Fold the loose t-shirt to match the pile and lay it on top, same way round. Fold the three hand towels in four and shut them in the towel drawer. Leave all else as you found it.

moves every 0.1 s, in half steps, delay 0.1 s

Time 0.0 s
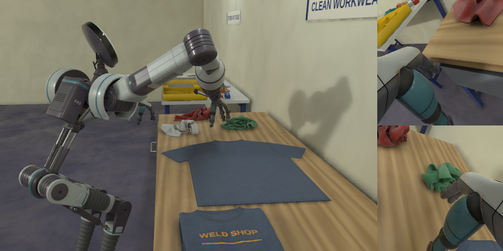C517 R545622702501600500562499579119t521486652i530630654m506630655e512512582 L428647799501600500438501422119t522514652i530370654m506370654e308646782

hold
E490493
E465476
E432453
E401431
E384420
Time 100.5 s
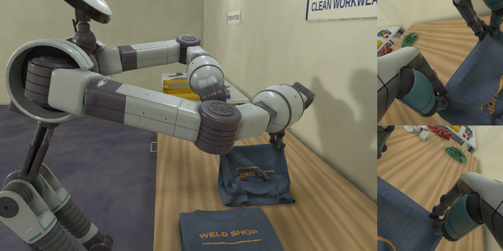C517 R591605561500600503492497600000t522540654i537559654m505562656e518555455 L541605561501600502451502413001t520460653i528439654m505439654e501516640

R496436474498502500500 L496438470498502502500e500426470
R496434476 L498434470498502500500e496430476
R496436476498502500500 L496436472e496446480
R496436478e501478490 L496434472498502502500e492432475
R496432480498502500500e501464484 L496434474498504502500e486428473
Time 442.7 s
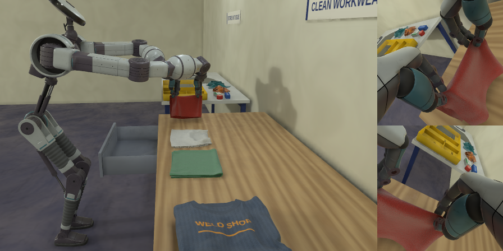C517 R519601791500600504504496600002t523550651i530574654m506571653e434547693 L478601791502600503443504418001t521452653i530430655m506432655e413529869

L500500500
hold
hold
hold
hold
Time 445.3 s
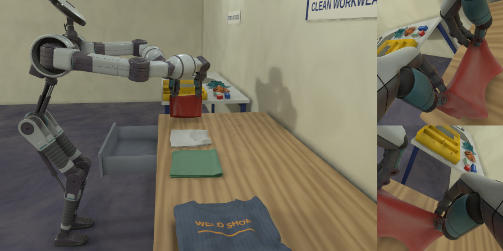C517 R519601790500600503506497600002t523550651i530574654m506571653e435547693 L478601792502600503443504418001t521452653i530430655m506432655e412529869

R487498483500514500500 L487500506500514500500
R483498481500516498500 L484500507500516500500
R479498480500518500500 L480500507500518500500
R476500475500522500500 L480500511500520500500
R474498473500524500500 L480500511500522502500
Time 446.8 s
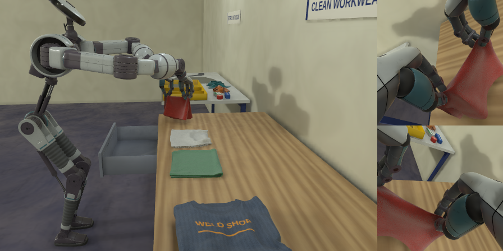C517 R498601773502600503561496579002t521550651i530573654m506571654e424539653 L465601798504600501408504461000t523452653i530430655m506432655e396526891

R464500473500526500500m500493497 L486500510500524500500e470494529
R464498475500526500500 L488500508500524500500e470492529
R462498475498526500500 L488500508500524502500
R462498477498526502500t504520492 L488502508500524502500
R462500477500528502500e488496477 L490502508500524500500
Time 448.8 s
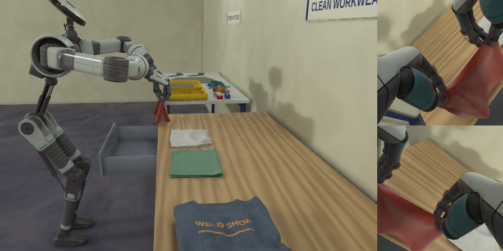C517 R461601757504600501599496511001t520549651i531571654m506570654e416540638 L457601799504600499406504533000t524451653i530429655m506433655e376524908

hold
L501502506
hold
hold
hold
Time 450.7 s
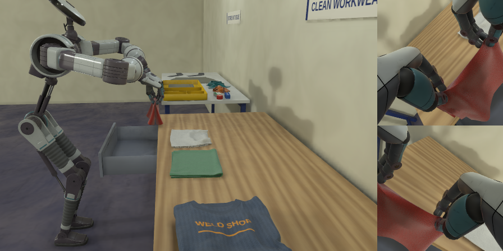C517 R449605757504600501599496511001t520549651i531571654m506570654e415543638 L446605798504600498406505534000t524451653i530429655m506433655e372527911

hold
hold
hold
L502500502
B493500500
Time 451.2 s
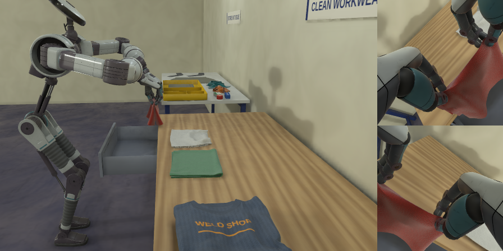C517 R448606757504600501599496511001t520549651i531571654m506570654e415543638 L444606798503600499406503534000t524451653i530429655m506433655e372527911

B479501500
B463502500
B451503500
B443504500
B440504499
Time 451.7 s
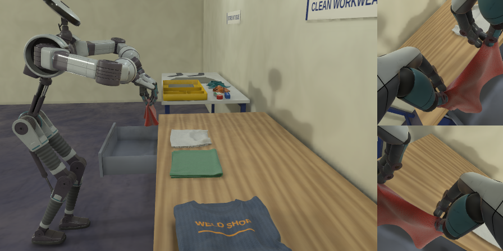C517 R436607757503600501599497511001t520549651i531571654m506570654e403543638 L433607798503600499406503534000t524451653i530429655m506433655e359527911

B443504499
B451503500
B463502500
B479501500
hold
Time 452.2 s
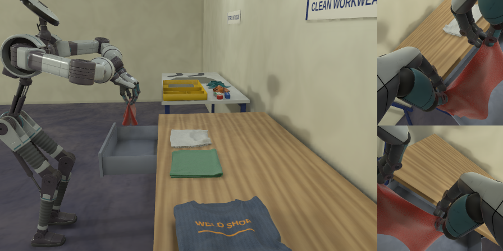C517 R407605756504600501599496511001t520549651i531571654m506570654e375543637 L404605797504600499406504534000t524451653i530429655m506433655e332527911

hold
hold
hold
hold
hold
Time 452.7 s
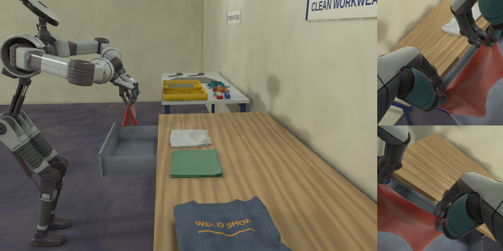C517 R407607756503600501599497511001t520549651i531571654m506570654e374543637 L404607797503600499406503534000t524451653i530429655m506433655e331527911

hold
hold
hold
hold
R498498500 L498498500
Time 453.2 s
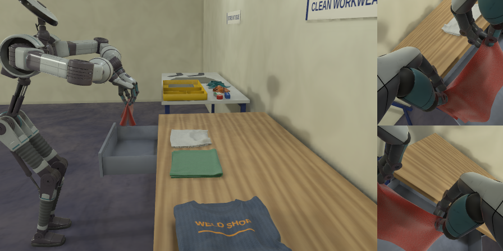C517 R406606756504600501599496511001t520549651i531571654m506570654e374543637 L403606797503600499406503534000t524451653i530429655m506433655e331527911

hold
hold
hold
hold
hold
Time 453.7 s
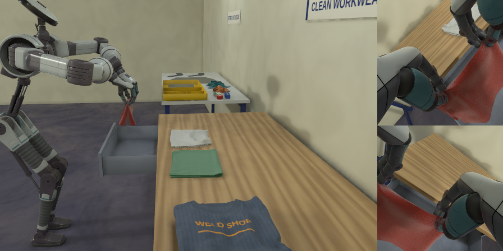C517 R406606756504600501599496511001t520549651i531571654m506570654e374543637 L403606797503600499406503534000t524451653i530429655m506433655e331527910

hold
hold
hold
hold
hold
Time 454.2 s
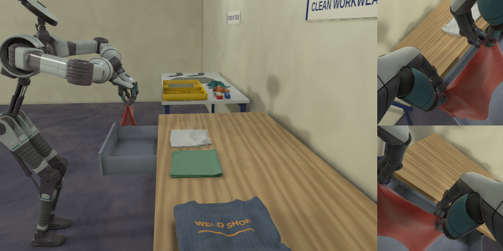C517 R406606756504600501599496511001t520549651i531571654m506570654e374543637 L403606797503600499406503534000t524451653i530429655m506433655e331527910

hold
hold
hold
hold
hold
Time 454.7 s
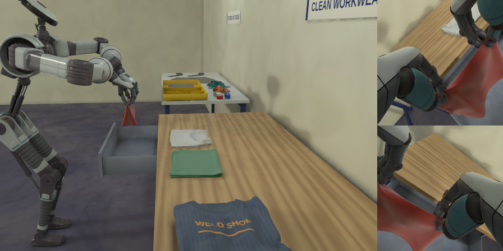C517 R406606756504600501599496511001t520549651i531571654m506570654e374543637 L403606797503600499406503534000t524451653i530429655m506433655e331527910

hold
hold
hold
hold
hold
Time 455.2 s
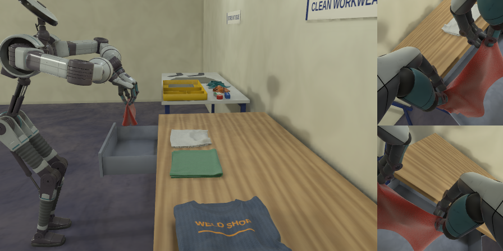C517 R406606756504600501599496511001t520549651i531571654m506570654e374543637 L403606797503600499406503534000t524451653i530429655m506433655e331527910

hold
hold
hold
hold
hold
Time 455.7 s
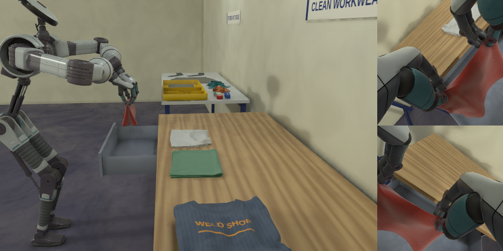C517 R406606756504600501599496511001t520549651i531571654m506570654e374543637 L403606797503600499406503534000t524451653i530429655m506433655e331527910

hold
hold
hold
hold
hold
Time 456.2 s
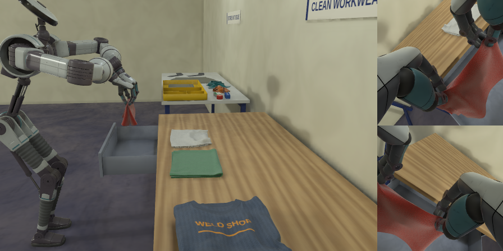C517 R406606756504600501599496511001t520549651i531571654m506570654e374543637 L403606797503600499406503534000t524451653i530429655m506433655e331527910

hold
hold
hold
hold
hold
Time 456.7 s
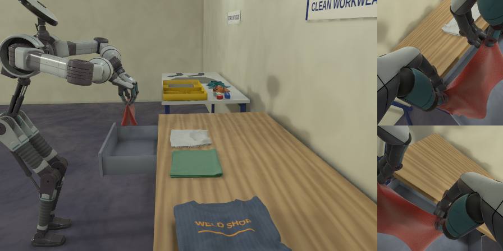C517 R406606756504600501599496511001t520549651i531571654m506570654e374543637 L403606797503600499406503534000t524451653i530429655m506433655e331527910

hold
hold
hold
hold
hold
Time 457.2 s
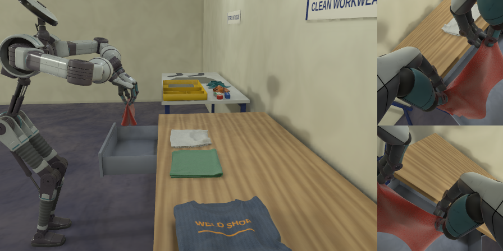C517 R406606756504600501599496511001t520549651i531571654m506570654e374543637 L403606797503600499406503534000t524451653i530429655m506433655e331527910

hold
hold
hold
hold
hold
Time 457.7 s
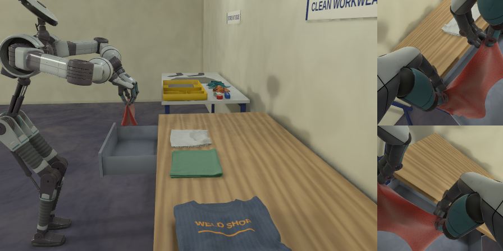C517 R406606756504600501599496511001t520549651i531571654m506570654e374543637 L403606797503600499406503534000t524451653i530429655m506433655e331527910

hold
hold
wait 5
R500502498 L500502502
R496508497 L498508500
R493516495 L494516497
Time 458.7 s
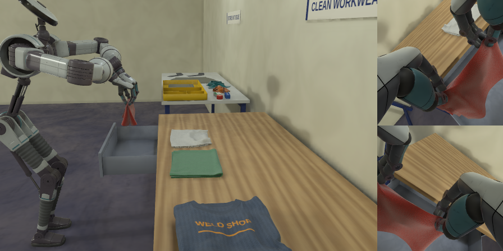C517 R406606756504600501599496511001t520549651i531571654m506570654e374543637 L403606797503600499406503534000t524451653i530429655m506433655e331527910

R489524492 L489526494
R486532489 L487532492
R482538487 L483540491
R478544486e488520488 L482544489
R478546486e488520490 L480548488
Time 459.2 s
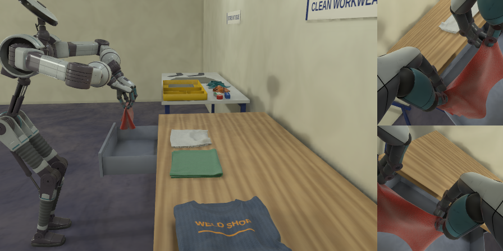C517 R403613754504600500599496511001t520549651i531571654m506570654e372548636 L400613795503600499406503534000t524451653i530429655m506433655e332531910

R478546486e488522490 L480548488
R478550486e488526490 L477548490
R478548486e488526490 L477548490
R478548488500500502500e489526492 L477548492e505524493
R475548491499500504500e490526498 L477550494500500502500
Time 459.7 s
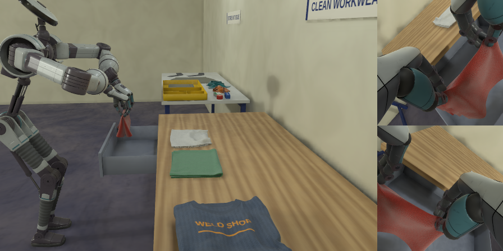C517 R398625751504600500599496511001t520549651i531571654m506570654e369554633 L395625792503600499406503534000t524451653i530429655m506433655e334539908

R475548493499500504500e492524501 L476546496499500504500
R473548493499500504500 L476548498
R475546493499500504500t504521492 L474548497501500504500
R477546494499500506500 L478548498501500504500
R491546496499500506500 L492546499499500506500
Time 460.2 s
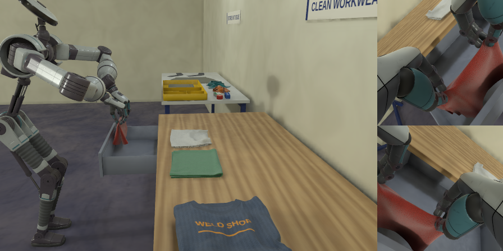C517 R391637750501600500599499511001t520549651i531571654m506570654e367560633 L388637790500600498406501534000t524451653i530429655m506433655e335545907

R509546497501500508500i499485494e497512504 L508546501499500508500
R529538499501502508500e505502507 L530536503501500508500
R542528502499502508500e509496508 L542528506501500508500e525494484
R542522502499500508500e508496510 L544522506499500508500e523492484
R538516501499500506500 L540518505499500506500e519492487
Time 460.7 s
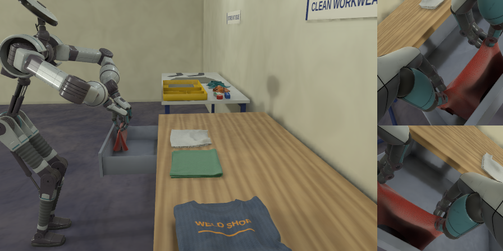C517 R394647750494600499599506510001t520549652i531571654m506570654e367563634 L391647790494600498406495534000t524451653i530429655m506433655e338549904

R530514501501500504500 L531514506499500504500
R522510502501500504500 L524510504499500504500
R513506498i498485494 L512506502
hold
Rm500493497
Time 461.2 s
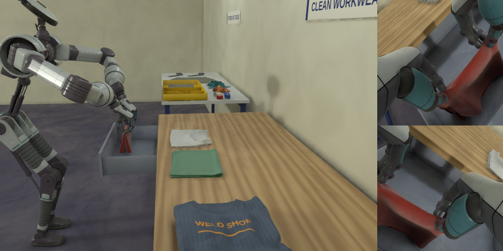C517 R401650750489599500599511511001t520549652i531571654m506570654e368563636 L398650791489599497407491534000t524451653i530429655m506433655e342547901

hold
hold
hold
hold
hold
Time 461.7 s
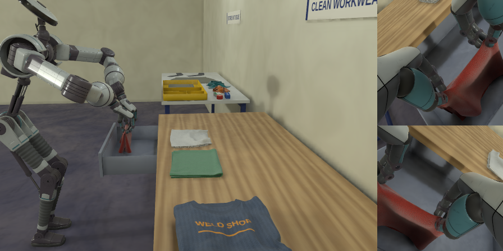C517 R401650750490599500599510511001t519549652i530571654m505570653e368563636 L398650791489599497406491534000t524451653i530429655m506433655e342548901

hold
hold
hold
hold
hold
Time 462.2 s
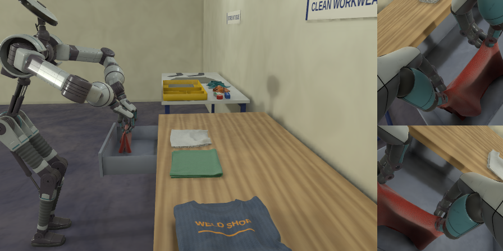C517 R401650750490599500599510511001t519549652i530571654m505570653e368563636 L398650791489599497406491534000t524451653i530429655m506433655e342548901

hold
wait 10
R508506499 L508508503
R516514501500500502500 L517514505502500502500
R526522501499500504500 L526522505501500504500
R533526500499500506500 L534526504501500504500
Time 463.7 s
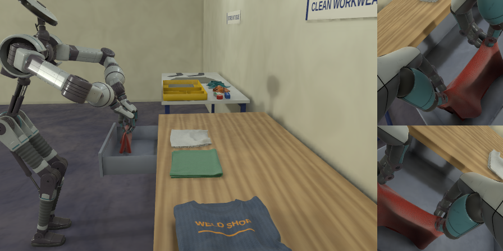C517 R402652750489599500599511511001t519549652i530571654m505570653e368563636 L399652791489599497407491534000t524451653i530429655m506433654e342548900

R536532501499500506500 L538532505501500506500e524502480
R538534501499500506500e513504519 L540534505499500506500e524500478
R538534503499500506500e513504521 L540534505499498506500
R540534501499500506500e511506520 L537536507499500506500
R536536502e509510520 L535538506501500504500
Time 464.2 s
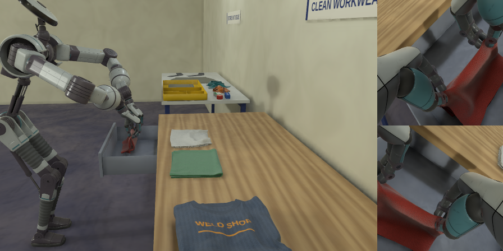C517 R411659751484599499598516511001t519549652i530571654m505570653e371565641 L408659791484599497407486534000t524452653i530429655m506433654e348549895

R535538500499502504500 L536540504501500504500
R533540500499502504500 L534540504499500504500
R535540500499500504500 L533540506499500504500
R534542502499500504500 L535540506499500504500
R535540500499500504500 L536538504
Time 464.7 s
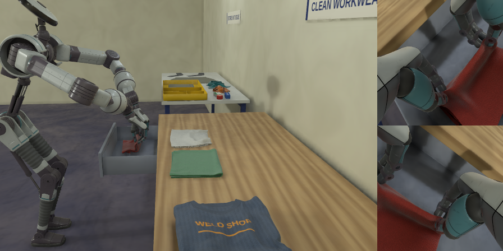C517 R420669752479598498597521511001t520549652i530571654m505570653e373568646 L417669792479598497408481534000t524452653i530430655m506433654e354552889

R533536500e506510521 L533536506e519512473
R531532499e507508519 L530534505502500500500
R526526501e505508515 L528526505
R518520499e502510511 L520520504
R513510498e499504504 L513510504
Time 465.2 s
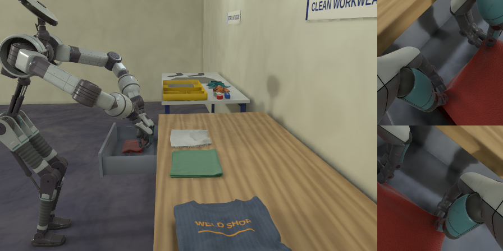C517 R428678752477597498597523511001t520549652i530571654m506570653e375571652 L425678793477597497408480535000t524452653i530430655m506433655e359555882

hold
hold
hold
Lt501475490m500508496
Rt504513495i500491496m501498498 Lt500484493i500512495m500502497
Rt502496499i500503499m500507500 Lt499502498i500498498m500492499
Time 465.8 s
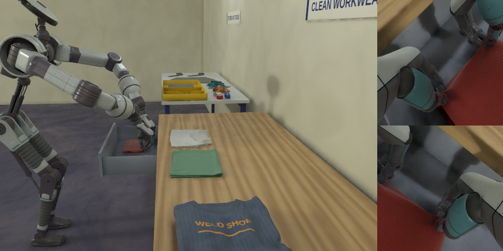C517 R429679752478597498597522511001t520549652i530571654m506570653e375572653 L426679793478597497408480534000t524452653i530430655m506433654e359556881

Rt502485501i500511500m500513501 Lt498514500i500489500m500487500
Rt501483502i500512501m500512502 Lt498516501i500487500m500486501
Rt500486502i500510501 Lt499515501i500489501
Rt500495501i500504501m500502500 Lt500506500i500496500
Ri500500501 Lt500501500m500499500
